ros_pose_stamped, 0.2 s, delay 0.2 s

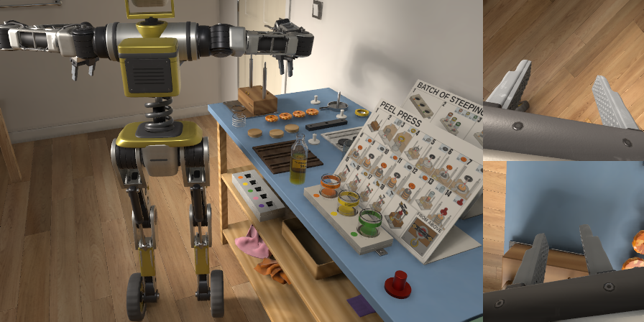R 429 -517 151, 11 -14 -98, -74 -67 1, 38. L 383 367 170, 26 32 -91, 78 -62 0, 72. Base. Camera -1360 -214 716, 87 -5 -49, -6 -100 0
right_pose: {position: {x: 0.4292, y: -0.5170, z: 0.1513}, orientation: {x: 0.910, y: -0.406, z: 0.079, w: 0.041}}
right_gripper: {position: 0.0375}
left_pose: {position: {x: 0.3832, y: 0.3665, z: 0.1697}, orientation: {x: -0.880, y: -0.426, z: -0.189, w: 0.091}}
left_gripper: {position: 0.0721}
base: {forward: 0.0000, left: 0.0000, turn_left: 0.000}

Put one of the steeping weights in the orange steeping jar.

right_pose: {position: {x: 0.4333, y: -0.6025, z: 0.1128}, orientation: {x: 0.854, y: -0.511, z: 0.086, w: 0.055}}
base: {forward: -0.0002, left: 0.0000, turn_left: 0.000}
